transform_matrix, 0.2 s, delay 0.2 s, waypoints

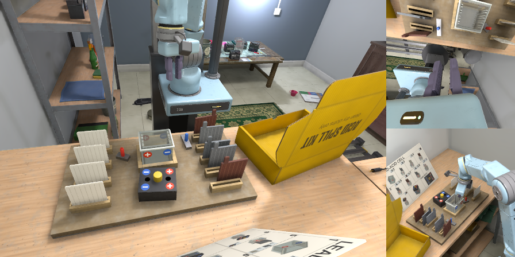R 467 -145 246, 17 0 -99, 38 -92 7, 17. Camera 1003 -245 513, -74 24 -63, 25 97 8
matrix: 0.911 0.375 0.171 0.467 0.381 -0.925 -0.001 -0.145 0.157 0.066 -0.985 0.246; gripper: 0.017

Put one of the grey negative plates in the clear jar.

matrix: 0.443 0.884 0.150 0.507 0.858 -0.467 0.214 -0.088 0.259 0.034 -0.965 0.217
